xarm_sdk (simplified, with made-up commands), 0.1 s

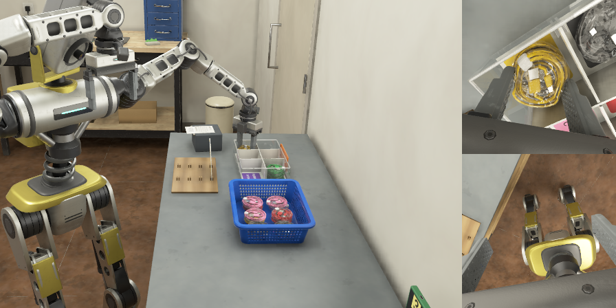R 278 22 419, 0 0 -100, 0 -100 0, 110. L 144 699 47, -1 0 -100, 100 8 -1, 52. Base. Camera 1290 -627 805, -62 67 -41, 72 69 4
right.set_servo_cartesian([278.0, 22.4, 419.4, -179.9, 0.0, 0.0])
right.set_gripper_position(850)
left.set_servo_cartesian([144.2, 698.6, 47.0, -179.6, -0.1, 94.7])
left.set_gripper_position(402)
base.move(0.0, 0.0, 0.0)

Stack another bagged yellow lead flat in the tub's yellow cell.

right.set_servo_cartesian([278.1, 22.3, 419.4, -180.0, 0.0, 0.0])
left.set_servo_cartesian([143.8, 698.5, 35.9, -179.6, -0.1, 94.8])
left.set_gripper_position(503)
base.move(-0.2, 0.0, 0.0)
